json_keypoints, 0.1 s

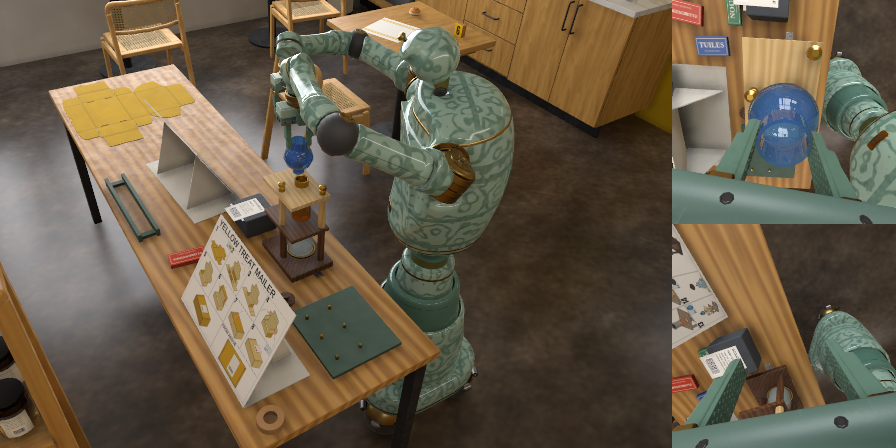R 469 -307 348, 0 0 -100, -91 -42 0, 79. L 426 22 428, 0 1 -100, -93 -38 0, 47. Base. Camera 372 1374 1292, -3 -76 -65, -100 1 4
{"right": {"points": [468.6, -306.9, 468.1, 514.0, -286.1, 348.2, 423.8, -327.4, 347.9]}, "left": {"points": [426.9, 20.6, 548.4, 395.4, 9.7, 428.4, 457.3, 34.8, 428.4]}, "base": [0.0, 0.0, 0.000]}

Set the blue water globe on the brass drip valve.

{"right": {"points": [468.8, -306.4, 468.1, 514.1, -285.6, 348.3, 424.0, -326.8, 348.0]}, "left": {"points": [420.2, 12.7, 535.9, 391.2, 2.2, 416.0, 447.6, 25.0, 415.8]}, "base": [-0.1, 0.0, 0.000]}
